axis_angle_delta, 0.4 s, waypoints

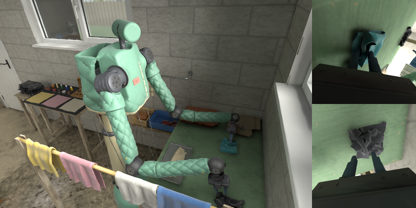R 797 -323 937, 24 0 -97, 97 0 24, 40. L 820 238 828, 0 -70 -71, 0 -71 70, 24. Base. Camera 758 -1065 1974, -35 77 -53, 92 38 -6

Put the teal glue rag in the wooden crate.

right position: 0.0 0.0 0.0
left position: 0.1 3.5 3.2; rotation: 1.00 0.03 0.01 5.0
base: 0.0 0.0 0.0
